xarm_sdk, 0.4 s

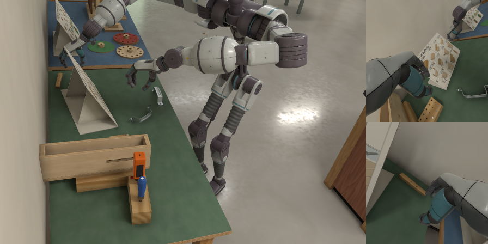R 642 -678 876, -3 -6 -100, 87 -49 0, 69, tips 21 13 154, 29 101 155, 6 105 155. L 686 -26 1080, 11 -19 -98, -47 85 -22, 31, tips 21 -32 153, 30 -84 155, 6 -83 154. Base. Camera 1559 976 1888, -62 -51 -60, -70 70 13
right.set_servo_cartesian([642.4, -677.6, 875.7, 179.9, 3.8, 60.9])
right.set_gripper_position(496)
right.move_thumb(21.5, 13.4, 153.5)
right.move_index(29.5, 101.4, 154.7)
right.move_middle(5.7, 104.9, 154.5)
left.set_servo_cartesian([685.7, -26.1, 1080.1, -167.4, 0.1, -151.1])
left.set_gripper_position(220)
left.move_thumb(21.1, -32.2, 153.4)
left.move_index(30.0, -83.7, 154.7)
left.move_middle(5.8, -83.0, 154.4)
base.move(0.0, 0.0, 0.0)

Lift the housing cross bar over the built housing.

right.set_servo_cartesian([689.3, -685.6, 874.8, 179.6, 1.7, 54.3])
right.set_gripper_position(302)
right.move_thumb(21.5, 27.8, 153.5)
right.move_index(29.4, 88.6, 154.8)
right.move_middle(5.8, 89.2, 154.6)
left.set_servo_cartesian([686.0, -25.9, 1079.9, -167.4, 0.0, -151.2])
left.set_gripper_position(222)
left.move_thumb(21.2, -32.3, 153.4)
left.move_index(29.9, -84.4, 155.1)
left.move_middle(5.8, -83.4, 154.6)
base.move(0.0, 0.1, 0.0)
